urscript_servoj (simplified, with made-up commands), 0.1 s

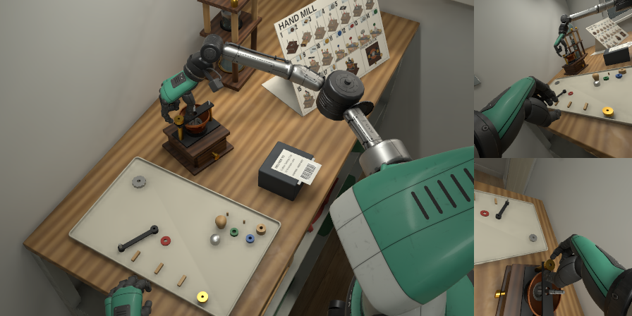R joints 116 58 -90 62 109 -70 -28, 647 -388 1018, 1 0 -100, 85 53 1, 16, tips 16 24 125, 15 68 125, 6 43 70, -9 40 63, -22 39 56. L joints 66 47 -43 94 114 -57 -36, 564 85 968, 1 -55 -83, -41 76 -51, 16, tips 15 -32 124, 21 -62 125, 4 -62 125, -13 -63 122, -28 -65 109. Torso joints 180. Base. Camera 256 473 2004, 16 -61 -78, -97 -25 -1
right: servoj([2.0247, 1.0073, -1.5794, 1.0839, 1.8943, -1.2246, -0.4944])
right: rq_move(212)
right: set_thumb([0.016, 0.024, 0.125])
right: set_index([0.015, 0.068, 0.125])
right: set_middle([0.006, 0.043, 0.070])
right: set_ring([-0.009, 0.040, 0.063])
right: set_little([-0.022, 0.039, 0.056])
left: servoj([1.1432, 0.8266, -0.7482, 1.6334, 1.9945, -0.9987, -0.6213])
left: rq_move(213)
left: set_thumb([0.015, -0.032, 0.124])
left: set_index([0.021, -0.062, 0.125])
left: set_middle([0.004, -0.062, 0.125])
left: set_ring([-0.013, -0.063, 0.122])
left: set_little([-0.028, -0.065, 0.109])
set_torso([0.180])
set_base([0.000, 0.000, 0.0000])

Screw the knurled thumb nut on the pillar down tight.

right: servoj([2.0239, 1.0072, -1.5797, 1.0837, 1.8939, -1.2235, -0.4942])
right: rq_move(222)
right: set_thumb([0.001, 0.028, 0.125])
right: set_index([0.029, 0.064, 0.125])
right: set_ring([-0.010, 0.040, 0.062])
left: set_thumb([0.015, -0.031, 0.124])
left: set_middle([0.004, -0.063, 0.125])
left: set_little([-0.028, -0.064, 0.109])
set_base([0.000, 0.000, 0.0001])
